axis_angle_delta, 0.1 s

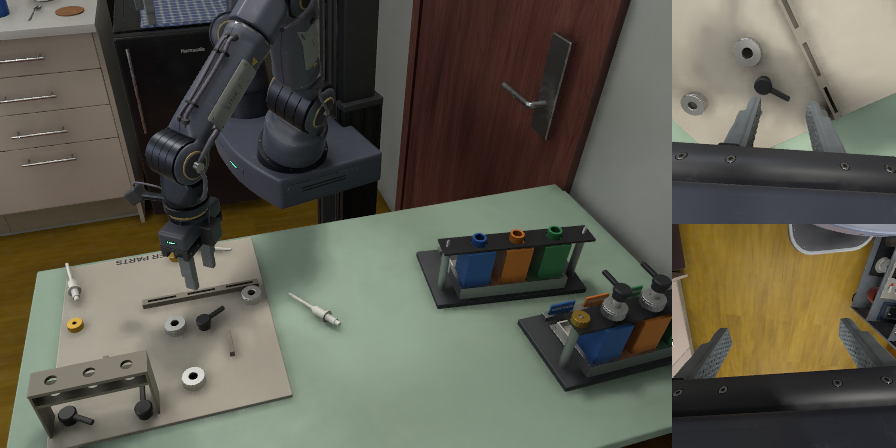R 251 -279 305, 0 0 -100, 0 100 0, 110. L 374 464 111, -1 1 -100, -73 -68 0, 46. Base. Camera 510 1196 775, -37 -69 -62, -88 47 1

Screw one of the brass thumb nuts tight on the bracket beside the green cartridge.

right position: 0.0 0.0 0.0
left position: 5.3 -1.8 -0.8; rotation: -0.05 -0.12 -0.99 3.1
base: 0.0 0.0 0.0
